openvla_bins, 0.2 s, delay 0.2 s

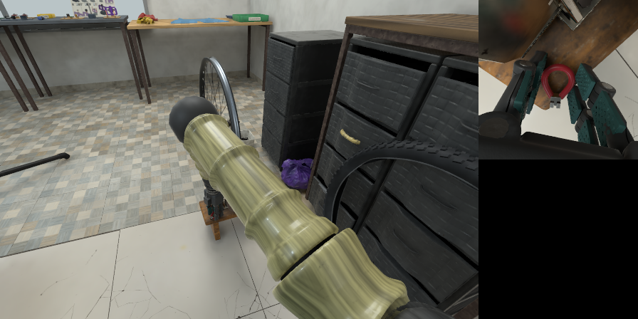R -117 262 1118, 0 81 59, 72 41 -56, 38. Base. Head -33 36. Camera 1039, 0 -81 -59

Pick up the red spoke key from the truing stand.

127 129 127 128 107 113 71 128 128 128 128 128
